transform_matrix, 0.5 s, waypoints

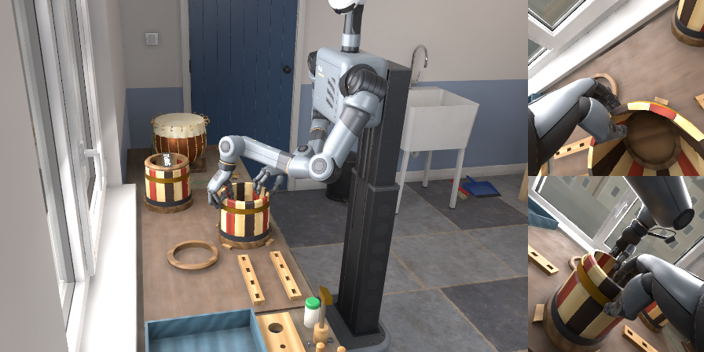R 346 -11 181, 45 7 -89, 88 14 46, 38, tips 16 18 124, 26 73 125, 6 73 125, -13 40 67. L 504 20 176, -39 -7 -92, -90 -16 40, 35, tips 17 -21 123, 26 -73 125, 6 -73 125, -13 -40 66. Base. Camera 794 1618 980, -24 -89 -40, -97 25 3
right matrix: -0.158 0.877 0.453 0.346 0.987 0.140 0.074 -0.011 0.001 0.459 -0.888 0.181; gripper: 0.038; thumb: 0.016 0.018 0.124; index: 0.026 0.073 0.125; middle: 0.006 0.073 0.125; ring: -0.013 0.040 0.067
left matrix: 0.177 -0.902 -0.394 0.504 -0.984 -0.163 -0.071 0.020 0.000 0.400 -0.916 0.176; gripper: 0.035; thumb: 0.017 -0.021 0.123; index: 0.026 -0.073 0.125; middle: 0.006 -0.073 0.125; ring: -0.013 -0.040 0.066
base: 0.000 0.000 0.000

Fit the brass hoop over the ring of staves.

right matrix: -0.157 0.874 0.460 0.348 0.988 0.138 0.075 -0.011 0.002 0.466 -0.885 0.177; thumb: 0.019 0.024 0.123; index: 0.027 0.080 0.125; middle: 0.006 0.080 0.125
left matrix: 0.176 -0.900 -0.399 0.501 -0.984 -0.160 -0.073 0.017 0.001 0.406 -0.914 0.171; gripper: 0.020; thumb: 0.017 -0.020 0.123; index: 0.026 -0.066 0.124; middle: 0.006 -0.067 0.123; ring: -0.013 -0.041 0.066
